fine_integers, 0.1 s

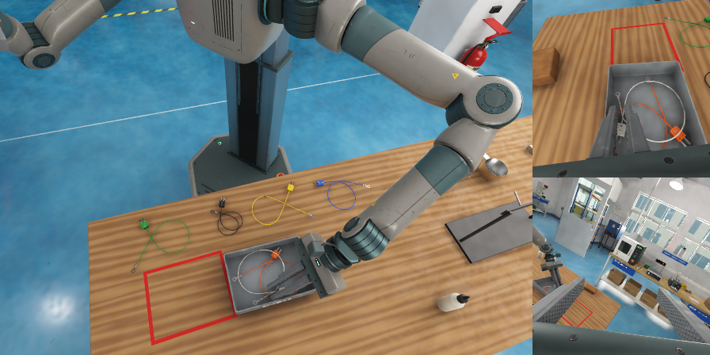R 627 -105 473, 40 91 -13, 89 -34 32, 128. L 570 487 31, 54 -40 -74, -60 -80 0, 14. Camera 734 506 780, -48 -23 -85, -52 85 6
62711,-10549,47298,-14942,-13730,-16258,12800,56984,48712,3075,25980,-8566,10002,1400

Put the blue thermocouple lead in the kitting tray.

62710,-10551,47295,-14931,-13723,-16270,12800,56961,48623,3530,25984,-8581,10005,1400
